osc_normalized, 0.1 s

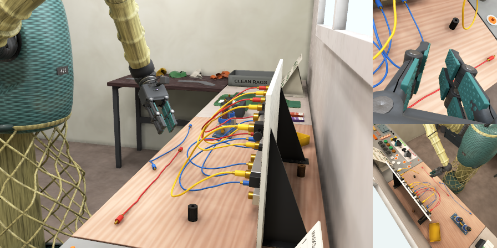R 620 -45 197, 57 -42 -70, -60 -80 0, 26. Camera 1089 -1113 527, -34 90 -27, 94 35 0

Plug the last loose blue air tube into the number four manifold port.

[-0.089, 0.103, -0.073, -0.001, 0.004, -0.074, 0.53]
